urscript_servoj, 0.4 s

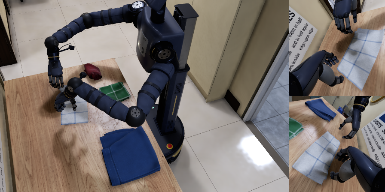R joints 72 24 -71 74 95 -67 -43, 586 -24 895, 1 0 -100, 7 100 0, 47, tips 15 15 124, 21 78 125, 4 78 125, -12 79 121, -28 81 109. L joints 68 46 -67 98 70 -71 12, 569 181 903, -12 9 -99, -79 59 16, 48, tips 15 -15 124, 21 -79 125, 4 -79 125, -12 -79 122, -27 -80 110. Torso joints 654. Base. Camera 552 1165 2046, -25 -62 -74, -95 31 6
servoj([1.2526, 0.4191, -1.2387, 1.2997, 1.6578, -1.1732, -0.7505]) # right
rq_move(129) # right
set_thumb([0.015, 0.015, 0.124]) # right
set_index([0.021, 0.078, 0.125]) # right
set_middle([0.004, 0.078, 0.125]) # right
set_ring([-0.012, 0.079, 0.121]) # right
set_little([-0.028, 0.081, 0.109]) # right
servoj([1.1841, 0.8029, -1.1635, 1.7080, 1.2247, -1.2435, 0.2030]) # left
rq_move(127) # left
set_thumb([0.015, -0.015, 0.124]) # left
set_index([0.021, -0.079, 0.125]) # left
set_middle([0.004, -0.079, 0.125]) # left
set_ring([-0.012, -0.079, 0.122]) # left
set_little([-0.027, -0.080, 0.110]) # left
set_torso([0.654])
set_base([0.000, 0.000, 0.0000])

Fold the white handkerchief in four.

servoj([1.2601, 0.3599, -1.2459, 1.2497, 1.6520, -1.1776, -0.7263]) # right
rq_move(128) # right
servoj([1.1517, 0.8638, -1.1600, 1.7895, 1.3617, -1.1575, -0.0742]) # left
set_little([-0.027, -0.081, 0.110]) # left
set_base([0.000, 0.000, 0.0002])
